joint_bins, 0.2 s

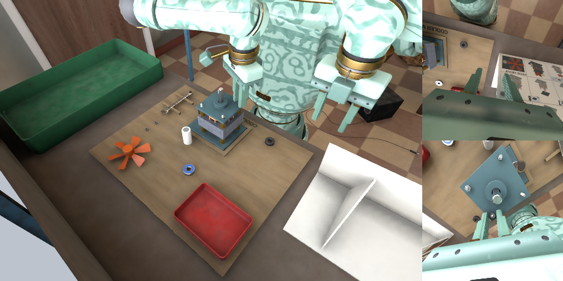R joints 108 6 -84 112 -121 115 93, 360 38 951, 0 1 -100, -42 -91 -1, 18. L joints 152 65 -117 137 150 -108 102, 352 260 1010, 1 0 -100, -1 100 0, 46. Torso joints 225. Base. Camera 777 320 1375, -47 -44 -76, -66 75 -3

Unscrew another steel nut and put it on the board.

117 127 137 128 111 145 209 42 128 128 128 128 128 128 128 106 128 128 128 128
